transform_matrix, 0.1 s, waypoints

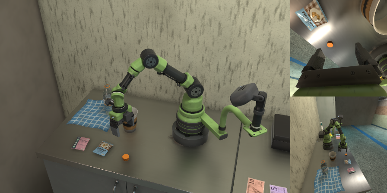R 321 -62 992, -3 8 -100, -91 -42 0, 86. Camera 649 939 1867, -33 -76 -56, -90 42 -3
matrix: 0.419 -0.907 -0.035 0.321 -0.904 -0.421 0.079 -0.062 -0.086 -0.002 -0.996 0.992; gripper: 0.086

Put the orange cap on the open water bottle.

matrix: 0.586 -0.811 -0.003 0.328 -0.811 -0.586 0.009 -0.048 -0.009 -0.002 -1.000 0.979
